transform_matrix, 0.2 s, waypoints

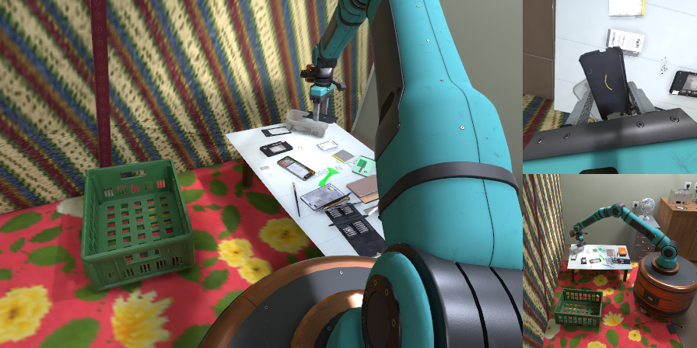R 872 -553 345, -13 -6 -99, -43 90 0, 62. Camera 41 234 903, 66 -43 -62, -48 -87 10
matrix: -0.893 -0.431 -0.127 0.872 -0.426 0.902 -0.064 -0.553 0.142 -0.003 -0.990 0.345; gripper: 0.062

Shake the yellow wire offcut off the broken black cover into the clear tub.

matrix: -0.865 -0.483 -0.138 0.866 -0.477 0.876 -0.076 -0.578 0.157 0.000 -0.988 0.346; gripper: 0.053
